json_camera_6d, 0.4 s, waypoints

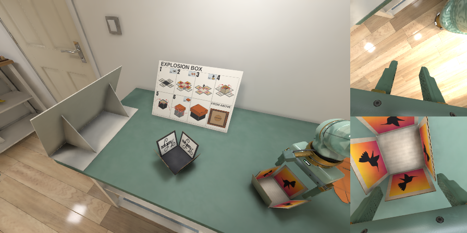R 386 202 456, 0 74 67, -24 -65 72, 98. L -465 167 341, 0 75 66, 43 60 -68, 40. Base. Camera 1326, 0 -75 -66
{"right": {"position": [0.386, 0.202, 0.456], "rotation": [-0.971, 0.162, -0.177, -0.240, -0.648, 0.722], "gripper": 0.098}, "left": {"position": [-0.465, 0.167, 0.341], "rotation": [0.905, -0.279, 0.322, 0.426, 0.596, -0.680], "gripper": 0.040}, "base": [0.000, 0.000, 0.000]}

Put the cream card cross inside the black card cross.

{"right": {"position": [0.386, 0.202, 0.455], "rotation": [-0.971, 0.162, -0.177, -0.240, -0.649, 0.722], "gripper": 0.076}, "left": {"position": [-0.465, 0.167, 0.341], "rotation": [0.905, -0.279, 0.322, 0.426, 0.596, -0.681], "gripper": 0.040}, "base": [0.000, 0.000, 0.001]}
